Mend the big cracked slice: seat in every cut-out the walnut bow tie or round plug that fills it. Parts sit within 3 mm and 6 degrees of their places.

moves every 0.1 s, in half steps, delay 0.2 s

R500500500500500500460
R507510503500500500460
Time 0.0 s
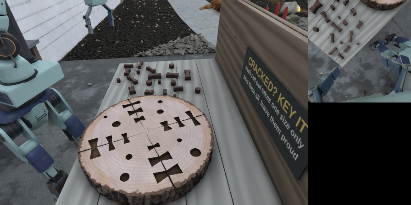C536 R428565514499600498444497417138e366467461

R518526505500498500460
R531546510500496500460
R543562514502494499460
R549574515502494499460
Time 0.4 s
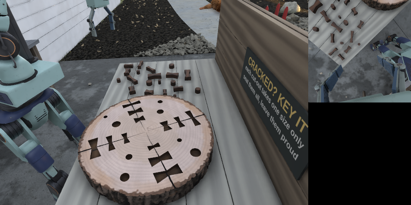C536 R429568515499600498444497417122e368467463

R553580518502494499460
R556584518502494499460
R556584518501494497473
R556586518502494496500
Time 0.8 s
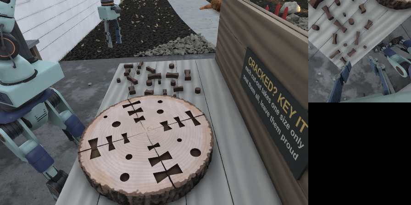C536 R441585519499600498449498414057e379474471

R554586519503494498500
R556586518502492499500
R554588519502492499500
R547582516502494496500
